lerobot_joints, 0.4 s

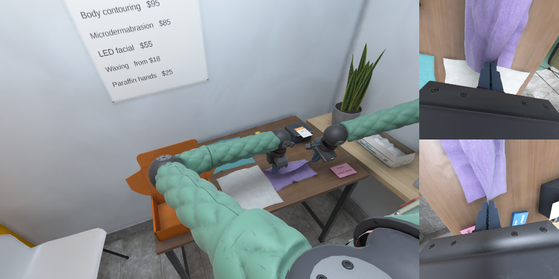R joints 69 67 -102 128 45 -67 -10, 582 -322 85, 28 -4 -96, 95 -11 29, 2. L joints 70 18 -98 103 68 -81 -8, 621 -114 71, 0 0 -100, -99 12 0, 1. Torso joints 811. Base. Camera 100 354 856, 74 -22 -64, -38 -92 -12
{"right_j1.pos": 69.3, "right_j2.pos": 67.0, "right_j3.pos": -102.4, "right_j4.pos": 128.0, "right_j5.pos": 45.3, "right_j6.pos": -67.3, "right_j7.pos": -10.3, "right_grip.pos": 2, "left_j1.pos": 70.3, "left_j2.pos": 18.4, "left_j3.pos": -98.3, "left_j4.pos": 103.4, "left_j5.pos": 67.6, "left_j6.pos": -80.6, "left_j7.pos": -8.4, "left_grip.pos": 1, "t1.pos": 811.4, "forward.pos": 0.0, "left.pos": 0.0, "turn_left.pos": 0.0}

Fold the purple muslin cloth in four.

{"right_j1.pos": 64.5, "right_j2.pos": 67.2, "right_j3.pos": -103.6, "right_j4.pos": 130.2, "right_j5.pos": 31.3, "right_j6.pos": -66.6, "right_j7.pos": -3.1, "right_grip.pos": 5, "left_j1.pos": 68.7, "left_j2.pos": 18.7, "left_j3.pos": -99.4, "left_j4.pos": 104.2, "left_j5.pos": 65.6, "left_j6.pos": -79.8, "left_j7.pos": -7.4, "left_grip.pos": 0, "t1.pos": 811.4, "forward.pos": 0.0, "left.pos": 0.1, "turn_left.pos": 0.0}
